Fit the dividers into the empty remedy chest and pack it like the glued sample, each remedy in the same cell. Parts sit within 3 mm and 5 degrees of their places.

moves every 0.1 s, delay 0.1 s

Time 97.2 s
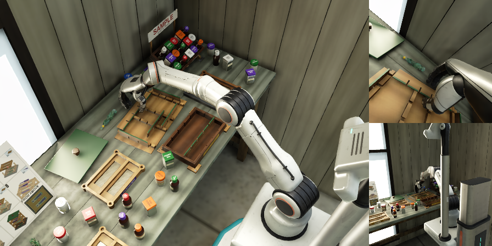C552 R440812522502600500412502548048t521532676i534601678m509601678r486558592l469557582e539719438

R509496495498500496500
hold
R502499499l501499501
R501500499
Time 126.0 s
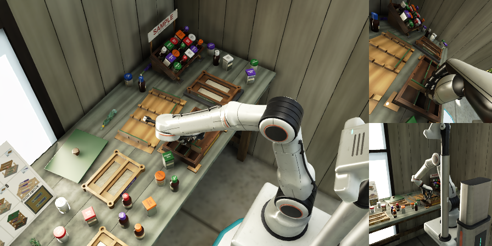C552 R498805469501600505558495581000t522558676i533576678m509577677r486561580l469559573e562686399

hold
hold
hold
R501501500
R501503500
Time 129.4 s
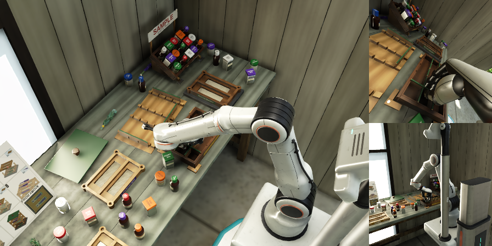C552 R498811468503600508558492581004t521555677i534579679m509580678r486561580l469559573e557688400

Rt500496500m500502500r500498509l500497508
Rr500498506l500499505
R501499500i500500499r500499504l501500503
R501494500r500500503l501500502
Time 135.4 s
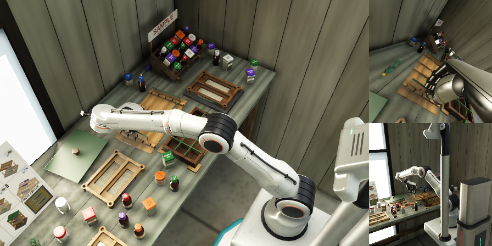C552 R441800481504600507547492588000t521557676i533576677m508576678r486558582l469558575e523715410

hold
Rr499502498
R502498500
R502492500
R504485500
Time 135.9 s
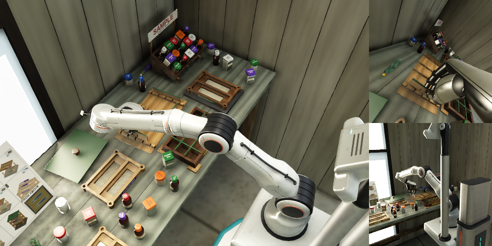C552 R441800481504600507547492588000t521557676i533576677m508576678r485560579l469559572e523715410

R511475501499500501500
R522470501497501502500
R538476501496501503500
R549488501494501503500
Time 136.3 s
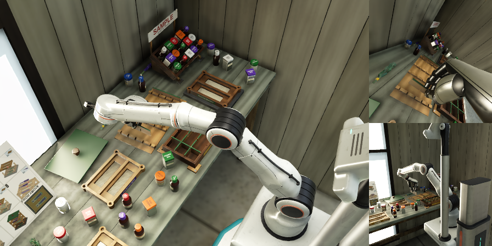C552 R448790481501600504547496588000t521557676i533576677m508576678r485560579l469559572e529709409

R556495502493502503500
R557497502494502504500
R556499501494501504500
R556499501493501503500
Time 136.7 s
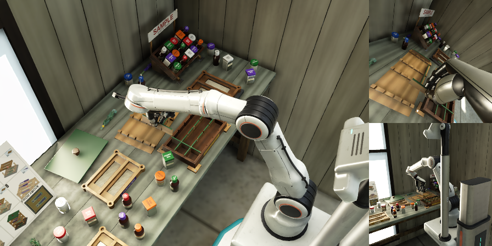C552 R472788481495600495549507587000t521557676i533576677m508576678r485560579l469559572e548693406

R556499501494502503500
R555500501494502503500
R551506501494501503500
R542513501495501502500
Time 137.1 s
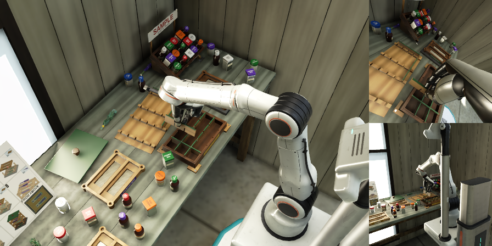C552 R496789481488598485549519585000t521557676i533576677m508576678r485560579l469559572e567685401

R529521500497501501500
R517525500
R508522500
R503516500
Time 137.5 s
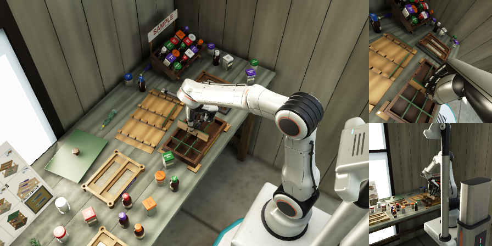C552 R507798481486597481549523584000t521557676i533576677m508576678r485560579l469559572e573683400

R501508500
R501501500500500500500
hold
hold
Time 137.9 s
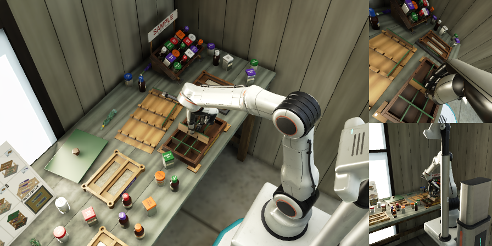C552 R507801481486597481549523584000t521557676i533576677m508576678r485560579l469559572e572684401

R500500499
R499502499501501498500
R498504499501502496500
R498505499
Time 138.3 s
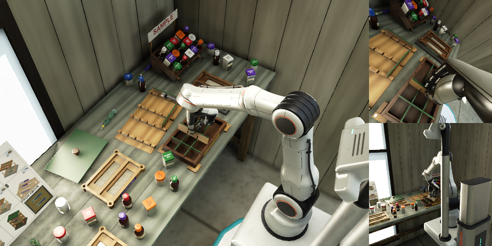C552 R507802481488598482551522583000t521557676i533576677m508576678r485560579l469559572e571684401

R499506499
hold
R502501499
hold
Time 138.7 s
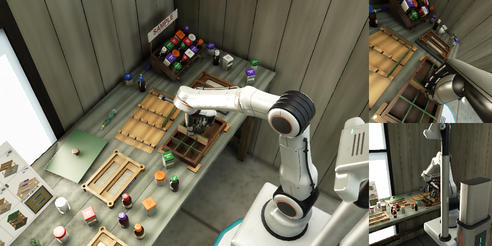C552 R506804481489598482552521583000t521557676i533576677m508576678r485560579l469559572e569685403

R502501499
Rt503531487m500484491r500501500
R500501500
R500501501
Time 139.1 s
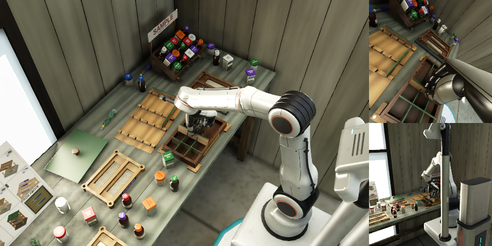C552 R506805481489598482552521583000t521557676i533576677m509576677r486560580l469559572e569685402

hold
R501500500
R501500501
R502500502
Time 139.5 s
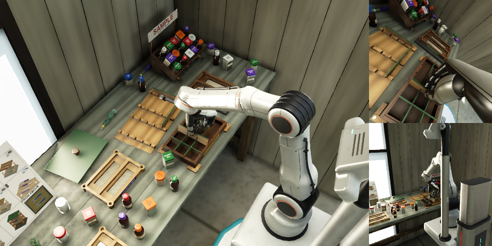C552 R506805481489598482552521583000t521557676i533576677m510576677r486561580l469559572e569685403

R502499501501500500500
R500499498505500497500
R498499495509500494500
R497500494510500493500
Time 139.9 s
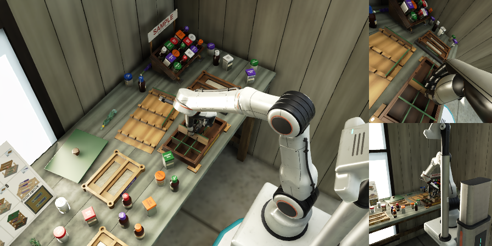C552 R507805481492599487552515584000t521557676i533576677m510576677r486561580l469559572e569685402

R496500494511500493500
R496501494511500492500
R497502494510500493500
R498502496507500496500
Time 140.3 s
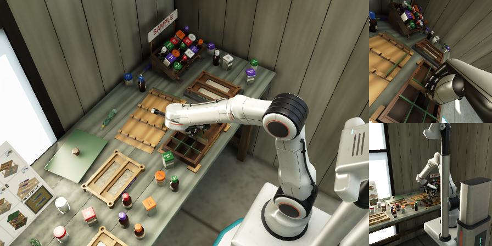C552 R505805479503600503553496585000t521557676i533576677m510576677r486561580l469559572e565686401

hold
hold
hold
R501500500
R501502500
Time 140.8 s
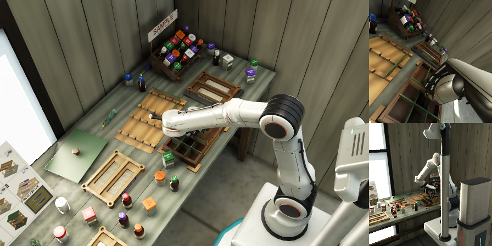C552 R505805479505600508553491585000t521557676i533576677m510576677r486561580l469559572e563686401

R501504500
R501504500
R501504500
R501504500
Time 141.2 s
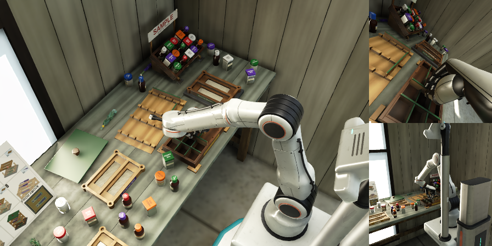C552 R505807479505600507552491585000t521557676i533576677m510576677r486561580l469559572e562686401

R501504500
R501504500t504531487i497487495m497483491
R501505500
R501505500
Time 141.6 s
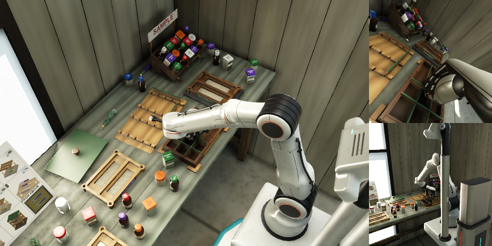C552 R505809479505600507552491585000t521557676i533576677m509576677r486561580l469559572e561687402

R501504500
R501504500
R501504500
hold
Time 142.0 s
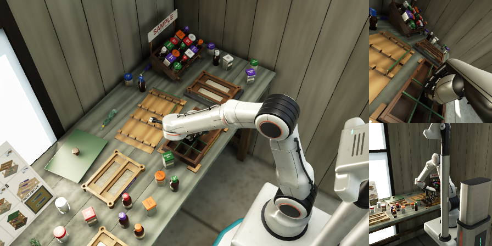C552 R505811479505600508552491585000t521557676i533576677m507575677r486561580l469559572e560687402

hold
R501499500
hold
hold
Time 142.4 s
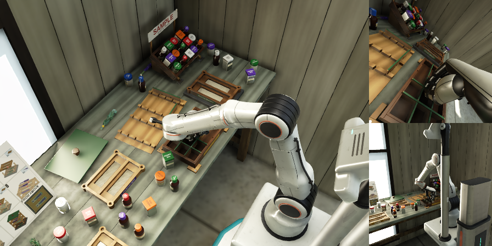C552 R505811479505600507552491585000t521557676i533576678m507576678r486561580l469559572e560687402

hold
Rt502519493i499492497m501490495
Rt500503499i500499499m500498499
Rt500499500i500501500m500501500
Rt500499500i500502500m499501500
Rt500499500i500502500m499502500
Rt500498500i500503500m499502500
Rt500495500i500506501m500505500r500499502l501498503
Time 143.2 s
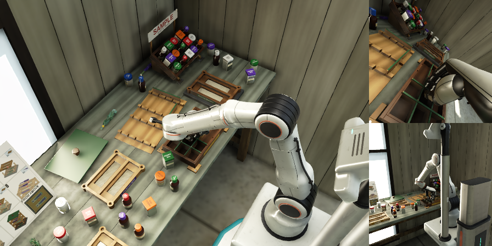C552 R505811479505600507553491585002t521554677i533578677m507578678r486561580l469559572e560687402

Ri501507501m502505500r501495505l500499505
Rt501497500i501507501r501497509l501496506
Ri501505500r500499505l500498507
R500498500i501504500m501501500r500500504l500500504
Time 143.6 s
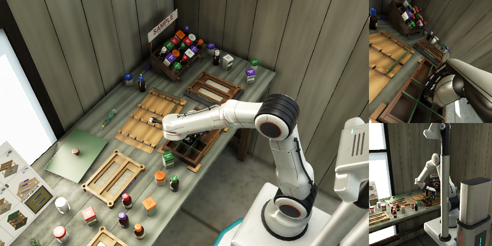C552 R505811479505600507553491585013t521549677i533584678m508583678r487557585l469557577e560687402

R500493500r499500503l500501504
R501483501
R500469501500499500500r500500503l501500502
R499462502500496500500i500498500r500500503l501500502
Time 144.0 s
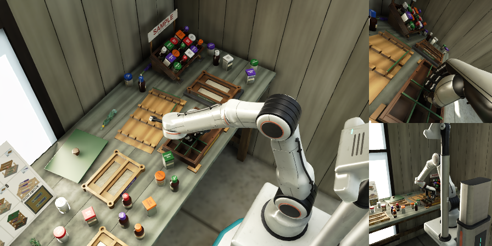C552 R505808479505600508553491585015t521549677i534588678m509584678r486557590l469556583e562687401

R497464505500492500500i500496500r500500503l501499501
R496473507500489500500l501499501
R495486507500489500500
R495494507500489500500
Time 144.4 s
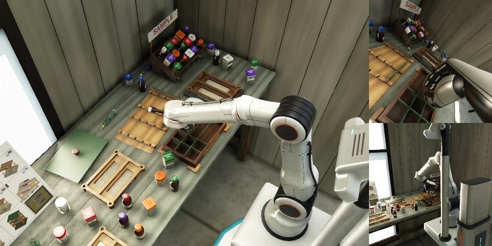C552 R503793481504600508543491590013t521549677i534585678m509584678r486557593l470556584e570684397

R494499508500487501500
R493500510500485501500
R493499511500483501500
R492499512500482501500
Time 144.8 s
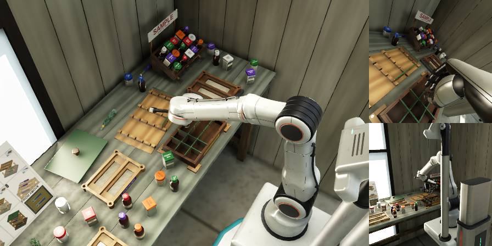C552 R500792485503600508524492597013t521549677i534584678m509584678r486557594l470555585e573683396

R492499512500482501500
R492499512501482501500
R491499512501482501500
R491499512500482501500
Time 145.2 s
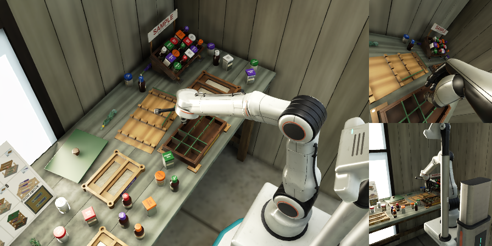C552 R496792490501600508496492600013t521549677i534584678m509584678r486557594l470555585e575683396

R491499512500482501500
R492499511500482502500
R492499511500483502500
R493499511500485501500
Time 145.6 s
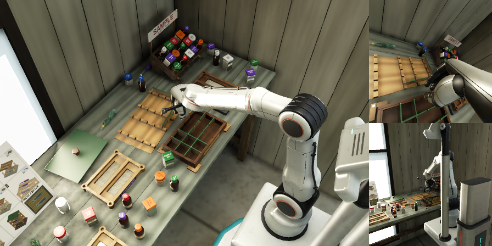C552 R492792495499600507469493595013t521549677i534584678m509584678r486557594l470555585e575683398

R494499509500487501500
R495499507500489501500
R496499507501490501500
R496499506500491501500
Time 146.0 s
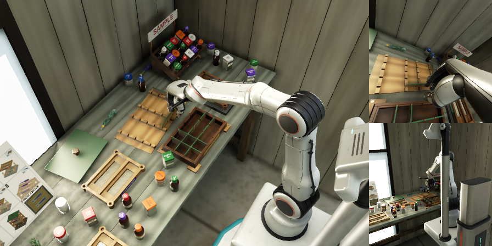C552 R489792499498600506450494586013t521549677i534584678m509584678r486557594l470555585e574684402

R497499506500491501500
R497499506500492501500
R496499506500492501500
R496499505500491501500
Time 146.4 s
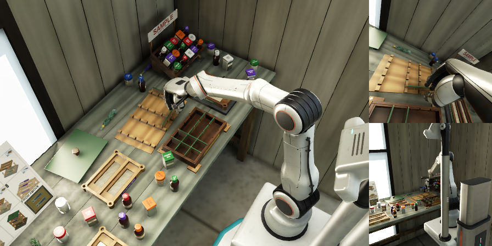C552 R487792502497600506438493578013t521549677i534584678m509584678r486557594l470555585e573684404

R496499505500491501500
R496498506500491501500
R496500506500490501500
R495500507500489501500
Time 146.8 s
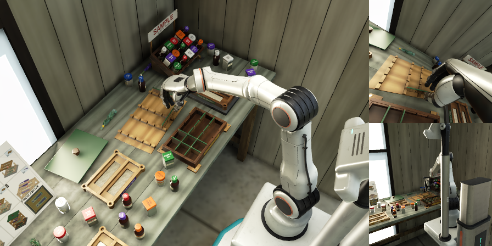C552 R485792505496600505428493569013t521549677i534584678m509584678r486557594l470555585e572685408

R495500507500489501500
R495502507500490500500
R495507507500490500500
R495516506500489501500
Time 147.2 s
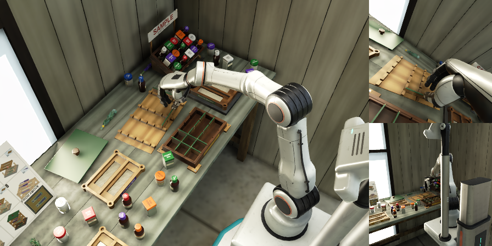C552 R482792508495600505418493556013t521549677i534584678m509584678r486557594l470555585e570688414

R497525505500491501500
R499528504500495501500
R500523501500498501500
R500514499
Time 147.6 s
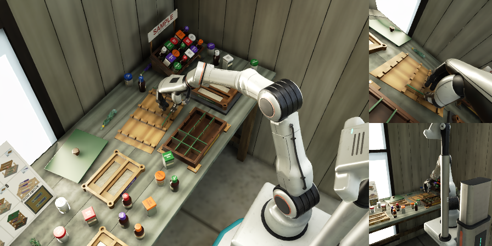C552 R480802511494600503411493545013t521549677i534584678m509584678r486557594l470555585e566692422

R501505499500500500500
R501500499
hold
hold
